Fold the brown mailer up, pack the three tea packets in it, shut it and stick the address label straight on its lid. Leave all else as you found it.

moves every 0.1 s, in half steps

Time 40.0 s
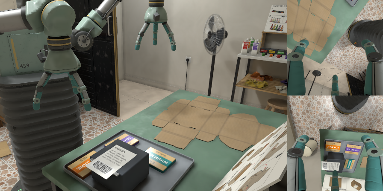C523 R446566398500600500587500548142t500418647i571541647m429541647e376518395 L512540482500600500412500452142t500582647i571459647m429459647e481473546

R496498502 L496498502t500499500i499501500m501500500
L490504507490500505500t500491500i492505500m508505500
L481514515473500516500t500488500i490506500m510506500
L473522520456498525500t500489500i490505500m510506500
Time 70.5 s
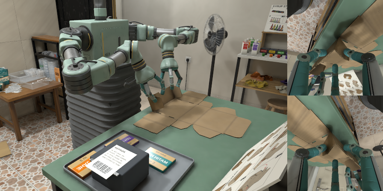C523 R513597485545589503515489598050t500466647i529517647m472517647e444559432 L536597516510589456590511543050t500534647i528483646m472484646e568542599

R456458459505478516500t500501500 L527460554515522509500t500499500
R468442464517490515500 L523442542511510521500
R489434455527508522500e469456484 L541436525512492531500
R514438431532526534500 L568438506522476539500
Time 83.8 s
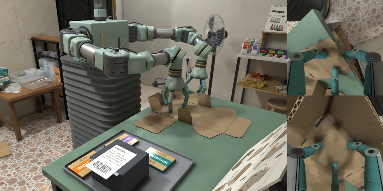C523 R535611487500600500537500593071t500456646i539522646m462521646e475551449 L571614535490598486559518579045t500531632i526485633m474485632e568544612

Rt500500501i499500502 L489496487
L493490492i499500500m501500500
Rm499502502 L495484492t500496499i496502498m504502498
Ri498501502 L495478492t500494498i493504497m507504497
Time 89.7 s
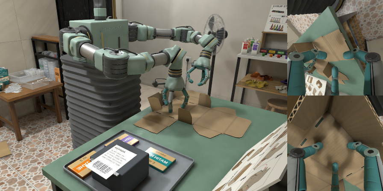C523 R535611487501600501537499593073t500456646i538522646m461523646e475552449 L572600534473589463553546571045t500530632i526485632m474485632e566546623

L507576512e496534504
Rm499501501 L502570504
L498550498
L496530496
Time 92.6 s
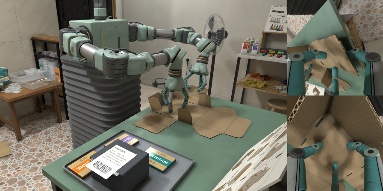C523 R535611487501600501537499593073t500456646i538522646m461523646e475552449 L568606530477592470555538574045t500531633i526485632m474485632e567546617

Rm504498501 L472426462
L467420456498500500500
Ri495504501 L461422449498500502500
L457426443496500504500
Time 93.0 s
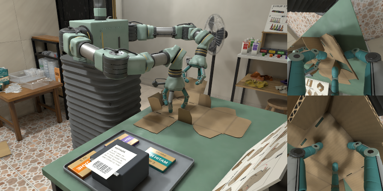C523 R535611487501600501537499593072t500456647i538522646m461523647e475552449 L563595523477592469555539574046t500531633i526485632m474485632e568540612

L454432437496502504500
L450442433494502506500t500498499
L448454429492500505500
Rm505497500 L444466426492500505500t500498500e499484444
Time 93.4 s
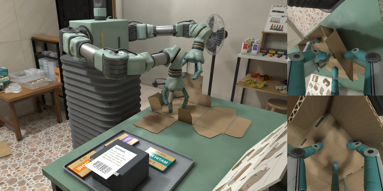C523 R535611487501600501537499593072t500456646i538522646m461523647e475552449 L556586513475591466554543573045t500530632i526485632m474485632e568535604

L445476424492500505500e498488438
L446486429494500506500
L461492448
Ri494504501
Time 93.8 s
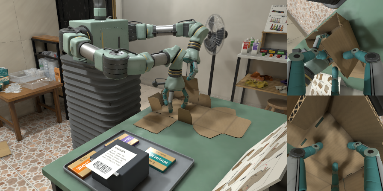C523 R535611487501600501537499593072t500456646i538522646m461523647e475552449 L549584503472589463553546571045t500530633i526485632m474485632e568534595

L491498487498500502500
L496498496
hold
Rm506496500 Lt500500499
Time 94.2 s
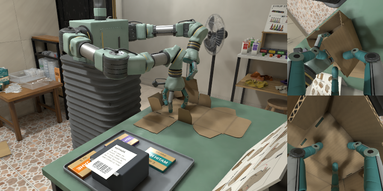C523 R535611487501600501537499593072t500456646i538522646m461523647e475552449 L547583502472588463553547571045t500530633i526485632m474485632e568534594

hold
hold
L518492525504500496500
L537488550506500494500
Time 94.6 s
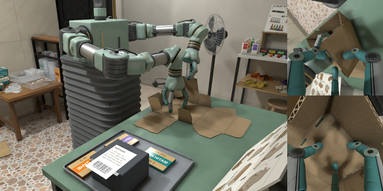C523 R535611487501600501537499593072t500456646i538522646m461523647e475552449 L549583504472589463553546571045t500530632i526485632m474485632e568534594

L554490573510500493500t500500501
R496518500 L559500582513500491500
R498506498 L561516584515500491500
R498486498m507496499 L557522580515500489500
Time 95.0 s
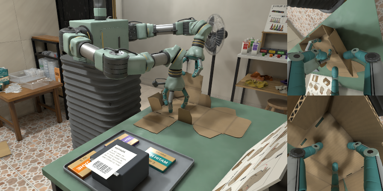C523 R535610487500600501536499593071t500456647i538522647m462522647e475552449 L558584516477592469555539574045t500530633i526485632m474485632e568532603

R498452498i494504501 L542504561
R498414500m503498500 L526474540
R498380502i502498500m497502501 L509446521
R496374500i505496499m495503500 L501436510502500498500
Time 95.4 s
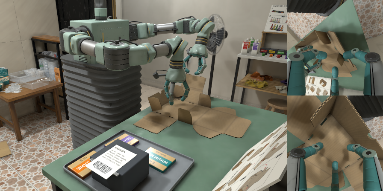C523 R536601487500600500537500593066t500456647i533525647m466519646e476543449 L563582522479594472556535575045t500530633i526485632m474485632e568530609

R496404500 L498450504
Rm497501500 L498470502
L500486500
R498492500
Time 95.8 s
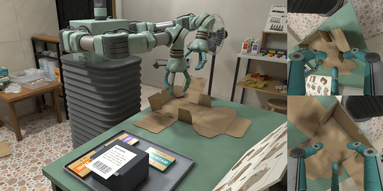C523 R535590487500600500537500593071t500456647i538522647m462522647e476534449 L563576523479594472556534575045t500530633i526485632m474485632e567526609

hold
hold
hold
L496498500
L494498500
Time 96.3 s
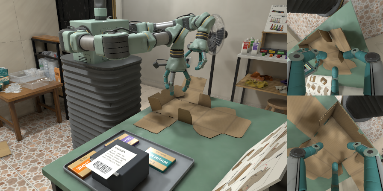C523 R535589487500600500537500593071t500456647i538522647m462522647e476534449 L563576523479594472556534575045t500530633i526485632m474485632e567526609

hold
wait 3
Lt500506506i505497506m495497506
Lt500522514i519489514m481489514
Lt500536514i530483514m470483514
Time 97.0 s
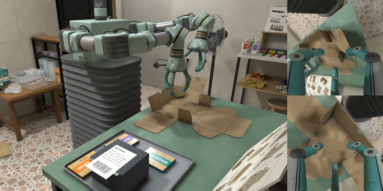C523 R535589487500600500537500593071t500456647i538522647m462522647e476534449 L563576523479594472556534575074t500545644i539477643m461477643e567526609

Lt500542507i533481508m467481508
Lt500529500i524486501m476486501
Li515491498m485491498
Lt500505498
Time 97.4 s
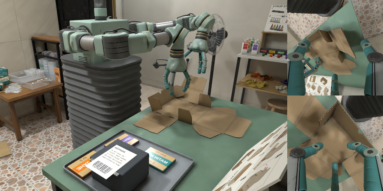C523 R535589487500600500537500593071t500456647i538522647m462522647e476534449 L563576523479594472556535575142t500581647i569460647m431460647e567526609

hold
Lt500501500
R492494494t500504495i497498495m504498495 L492494496502502498500t500494500i496502500m504502500
R470486462504506498500t500508491i490494486m511494486 L478482475506506494500t500486500i490506500m510506500
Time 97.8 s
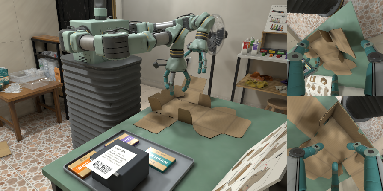C523 R535589486500600500537500593065t500459644i535520644m465520644e476534449 L563576523479594473556534575140t500578647i568461647m432461647e567526609

R444476426506512494500t500511488i490494487 L459470449513512489500i490506500m510506500
R420480395510518493500t500510494i497498499m503499499e393510417 L442470428517518483500t500491500i491506500m509506500
R409492380512520493500t500511496i489493497m511494497e375524414 L435480418519520479500t500494500i491506500m509506500
R407516376512522493500t500497501i499499498m502499498e373542422 L433502418519520479500i490506500m510506500e476462372
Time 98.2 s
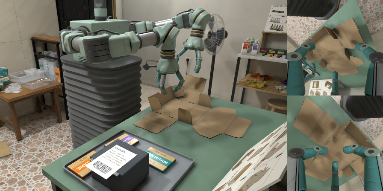C523 R524587471504600505545493589038t500473635i524513635m476514635e462535438 L555572512485597483565523572111t500565647i555469647m445469647e566520595

R411534380512520495500t500496498m500500496e372554434 L437524422519520481500t500495500i490505500m510505500e479476413
R415554387510520495500t500498498i501501498m499501498 L440544426519520481500t500494500i490505500m510505500e470492374
R418570393510518495500t500501497i502501499m498501499 L442562430519520481500t500492500i490506500m510506500
R422586399510518495500t500501499 L444576432517518483500t500492500i491506500m509506500
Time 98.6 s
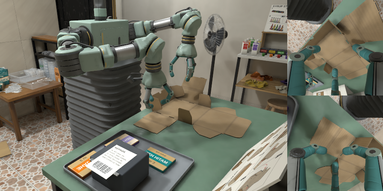C523 R511596453508599511554486583043t500469633i525514632m475515632e441543428 L546580501494600494574508566088t500557647i543475647m457475647e561517576

R430590407508516495500 L450580439515516485500t500491500i496503500m504503500
R448568433506512496500 L463562458t500492500i497502500m503502500
R470538464 L477536477504506494500t500492500
Lt500498500i493504499m507504499
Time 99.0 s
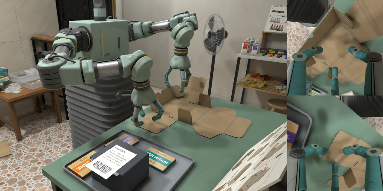C523 R503606443511598514559482579044t500469633i526515632m474515632e428552426 L540589494499600500578500562075t500547647i539478647m461478647e557521563

L498502502500502498500t500489498i482510495m518510495
L500500504t500496499i496502499m504502499
Lt500499500i506496501m494496501
hold
